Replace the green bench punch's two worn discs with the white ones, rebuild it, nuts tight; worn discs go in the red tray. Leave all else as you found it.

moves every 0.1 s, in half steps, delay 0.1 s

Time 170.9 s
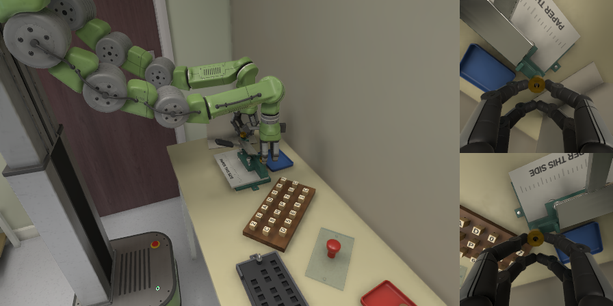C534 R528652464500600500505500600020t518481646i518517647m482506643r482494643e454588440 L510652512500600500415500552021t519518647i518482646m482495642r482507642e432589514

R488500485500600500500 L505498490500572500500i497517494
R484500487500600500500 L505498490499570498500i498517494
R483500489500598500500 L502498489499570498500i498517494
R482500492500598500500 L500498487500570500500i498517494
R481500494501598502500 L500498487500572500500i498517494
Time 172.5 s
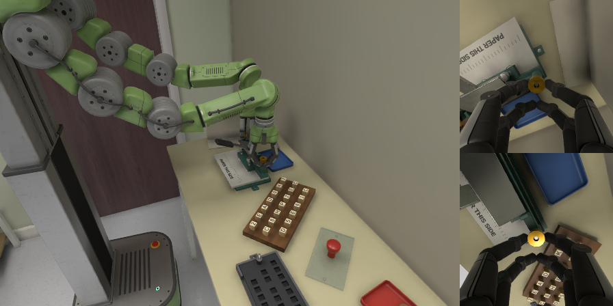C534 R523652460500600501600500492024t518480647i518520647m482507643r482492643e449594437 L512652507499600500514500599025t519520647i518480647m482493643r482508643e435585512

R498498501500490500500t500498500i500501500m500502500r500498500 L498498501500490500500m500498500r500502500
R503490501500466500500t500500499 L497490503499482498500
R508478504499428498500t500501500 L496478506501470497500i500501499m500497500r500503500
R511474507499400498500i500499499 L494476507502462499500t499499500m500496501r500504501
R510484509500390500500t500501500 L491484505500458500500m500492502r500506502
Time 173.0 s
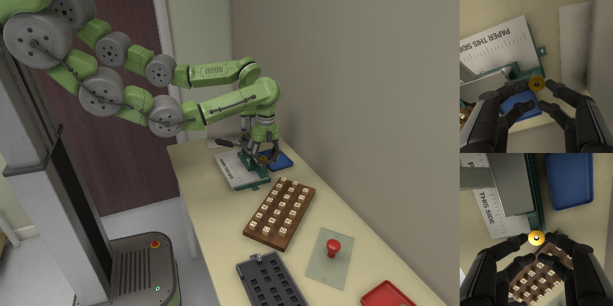C534 R525649460500600500592500538026t518479646i518521647m482509643r482490643e450592438 L512649508500600500492500600026t519522647i518479646m482490643r482512643e434585512

R509494512500388500500m500506501r500494501 L492496507500458500500m500492503r500507503
R505498513500390500500m500508502r500492502 L494500507500460500500m500493502
R500498513500390500500m500509502r500492502 L495498504500460500500m500495502r500504502
R499498513500388500500m500506502r500494502 L493498503500458500500r500503501
R494498513499388498500 L491498504500458500500
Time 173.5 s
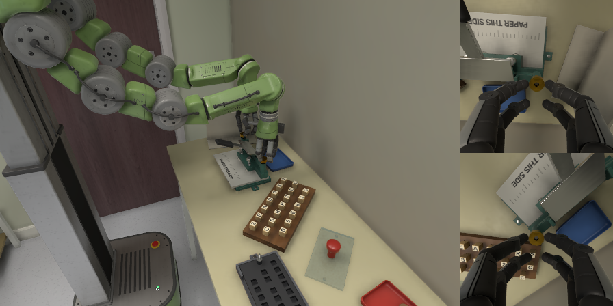C534 R527649464499600500515500599024t518480646i518521646m482518645r482482646e453589440 L511649509500600500455500589025t519521647i518480646m482481646r482519646e433587513

R493496511499390498500m500502501 L490498502500460500500
R491498510500390500500 L492498501500460500500
R490498508500390500500r500499500 L492498501500458500500
R489500504500388500500 L492498501500458500500
R488498502500388500500 L492498501500460500500
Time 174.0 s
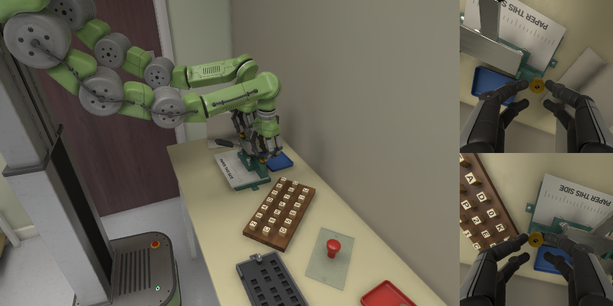C534 R525648466500600500424500565024t518480646i518521646m482520646r482480646e451588440 L509649509500600500425499566025t519521647i518480646m482480647r482520647e432589513

R487498500500388500500 L494498500500460500500
R489498500500390500500 L493498498500458500500
R490498497500390500500 L493498498499458498500
R492498495500388500500 L493498498499460498500
R492498495500388500500 L493498498500460500500
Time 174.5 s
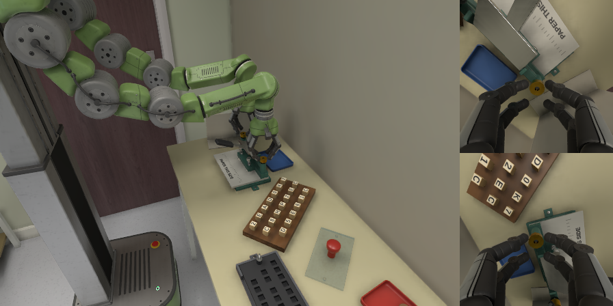C534 R523649466500600500405500468024t518480646i518521646m482520646r482480646e450587440 L508649509500600500406500533025t519521647i518480646m482480647r482520647e431590513

R494498496500390500500 L495498498500460500500
R496498495500390500500 L497498497500460500500
R498498494500390500500 L497498497500458500500
R499498496500388500500 L495498498500458500500
R500498496500388500500 L495498498500460500500
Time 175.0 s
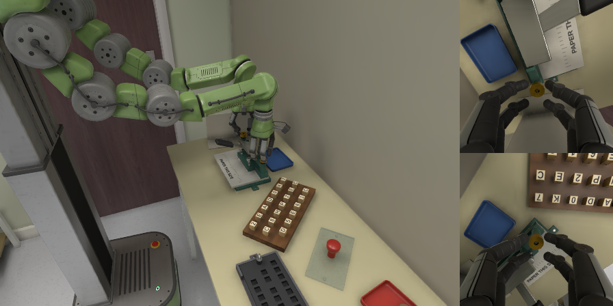C534 R523649464500600500467500405024t518480646i518521646m482520646r482480646e449586439 L508649508500600500400500499025t519521647i518480646m482480647r482520647e430590513

R501498497500390500500 L497498497500460500500
R500498500500390500500 L499498496500458500500
R500504500502388499500 L497504499500458500500
R498518501502388499500 L496518500500460500500
R497520499500414500500 L496520501499468498500
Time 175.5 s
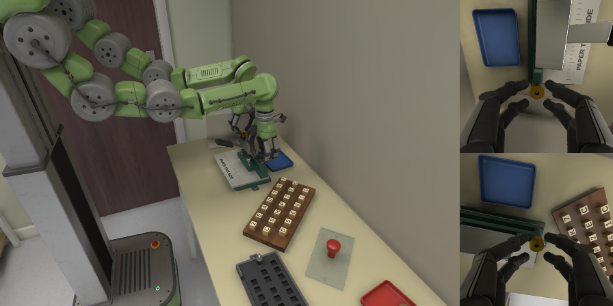C534 R523650464500600500572500430024t518480646i518521646m482520646r482480646e450582439 L507650508499600500409499458025t519521647i518480646m482480647r482520647e430591512

R498510501500458500500 L498510501
hold
Rt500498501 L496498500500500500500
R496498500499500498500
hold
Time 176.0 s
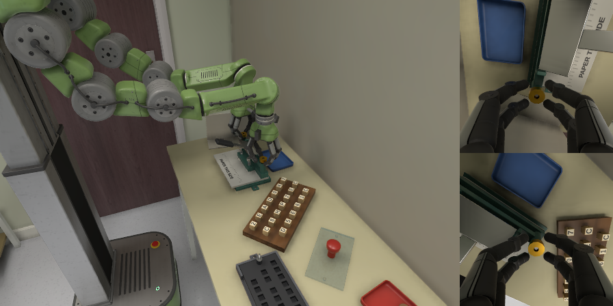C534 R523652464500600500583500445024t518481646i518521646m482520646r482480646e450582439 L508652508500600500412500452025t519521647i518480646m482480647r482520647e430592512

R496498501500500500500 L498498501
Rt501498501
hold
Rt500504500i500495500m500496500r500504500 Lt500494499i500504500m500505500r500495500
Rt500505500
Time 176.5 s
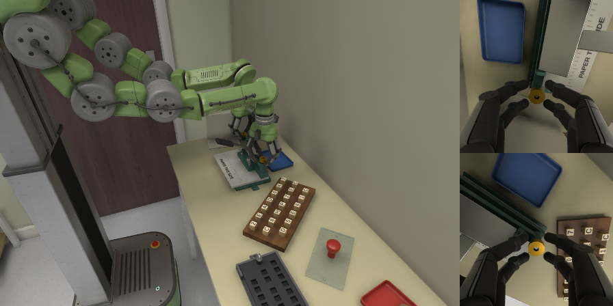C534 R523652464500600500583500445023t519481647i518520646m482519646r482480646e450582439 L508652507500600500412500452023t519520647i518480646m482481647r482520647e430591512

R496498501500502500500t500505500i500495500m500496500r500504500 L496498501500502500500t500494500m500505500r500495500
Rt500505500i500495500m500496500r500504500 Lt500495500i500504501m500505500r500495500
R497498499500502500500t500505500i500495500m500496500r500504500 L496498501500502500500t500495500i500504501m500505500r500495500
R497498499500504500500t500505500i500495500m500496500r500504500 L498498501500504500500t500495500i500504500m500505500r500495500
R497498499500506500500t500505500i500495500m500495500r500504500 L498498501500506500500t500495500i500506500m500505500r500495500
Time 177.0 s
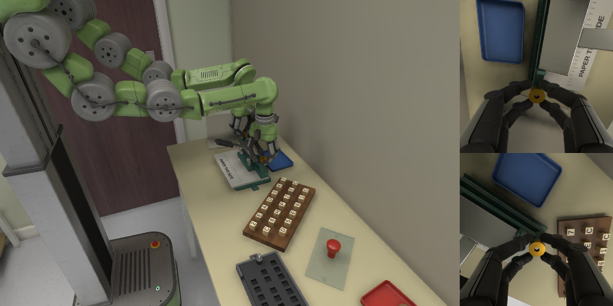C534 R523652464500600500583500444008t518489647i518513647m482514646r482486646e450582439 L508652508500600500412500453009t519511647i518486647m482488647r482512647e430591512

R497498499500508500500t500505500i500495500m500495500r500504500 L497498499500508500500t500495500i500506500m500505500r500495500
R497498499499532498500t500505500i500495500m500495500r500504500 L496498500500532500500t500495500i500505500m500505500r500495500
R496498501499570498500i500494500m500495500r500504500 L496498501500570500500i500506500m500505500r500494500
R496498501500596500500t500501499m500495500r500504500 L498498501500596500500t500496498i500506497m500506497r500493497
R497498499500604500500m500500499r500504500 L498498501500606500500t500492495i500514493m500513493r500486493
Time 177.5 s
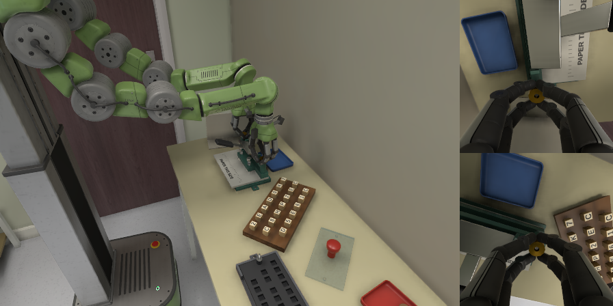C534 R523652464500600500549500413000t519493648i518508648m482508647r482492647e450584439 L508652508499600500400499497000t519505647i518492647m482494647r482508648e430591512

R497500499500606500500t500506498i500493497m500494498r500504499 L497498499500608500500t499487493i500521489m500520489r500479488
R496498500500606500500t500513495i500486493m500486493r500512494 L498498501499608498500t499485492i500523488m500522488r500477487
R496498500500606500500t500518491i500479488m500478488r500519489 L498496501499608498500i500522488
R496498501500604500500t500518490i500476486m500477487r500521488 L498496501500608500500r500477487
R496498501500606500500 L498496501500608500500
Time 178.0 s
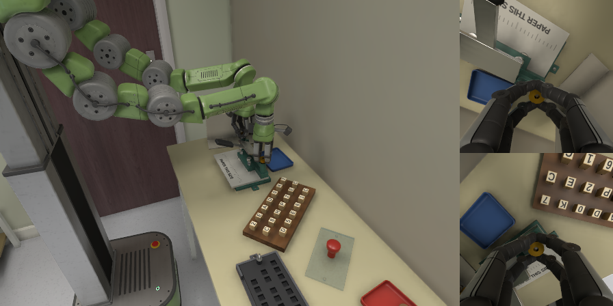C534 R523652464500600500465500406000t519495647i518506647m482505646r482494646e450586439 L507652507500600500435500576000t519502645i518495646m482496646r482507646e430591512

R496498501500606500500 L498496501500608500500
R496496500500606500500t499517491 L499496503500608500500
R497496499500606500500 L499496503500608500500
R498496501500606500500m500481489 L499496503499608498500
R498496501500606500500r500518490 L498496501499608498500
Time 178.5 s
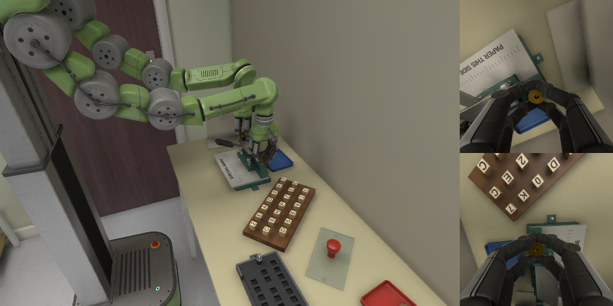C534 R523652464500600500403500477000t519495647i518505647m482503645r482496645e450589439 L507652508499600500528500596000t519502645i518495646m482496646r482507646e430589512

R497498499499606498500 L498496501500606500500
R497496499500606500500 L500496500500606500500
R497496499500606500500 L500496500499608498500
R497498499500606500500 L498496501499608498500
R496496500500606500500 L498496501502608499500i500521488
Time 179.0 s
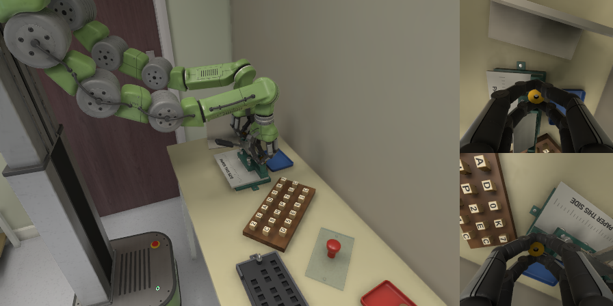C534 R523652464500600500433500574000t519495647i518505647m482503645r482496645e450591439 L507652508500600500598500520000t519502645i518494646m482496646r482506646e430588512

R496496500500606500500 L500496500502608499500
R496498500500604500500 L498496501500608500500
R496496500500606500500 L498496501499608498500r500479488
R496496500500606500500 L498496501499608498500
R496498500500606500500 L498496501500608500500
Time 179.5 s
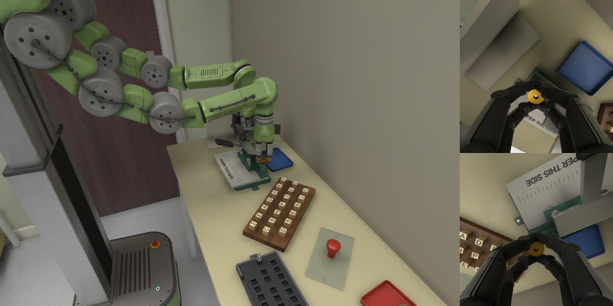C534 R524652464500600500514500599000t519495646i518506647m482503645r482496645e450592439 L507652508500600500577500436000t519501645i518494646m482498645r482504646e430586512

R496498500500606500500 L498496501500608500500
R496496500500606500500 L498496501500608500500
R496496500500606500500 L498496501500606500500
R496496500500606500500 L498496501498608501500
R496496500500606500500 L498496501498608501500
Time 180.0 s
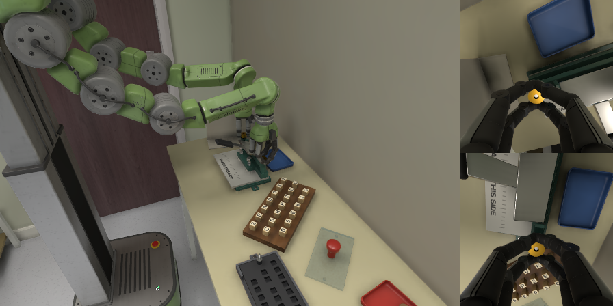C534 R524652464500600500590500544000t519497646i518503646m482503645r482497644e450592439 L507652508500600501489501401000t519501645i518495646m482498645r482505646e430584512

R496496500499606498500 L498496501499608498500
R496496500501582497500 L498496501499584498500
R496496500502542499500 L498496501500542500500
hold
hold
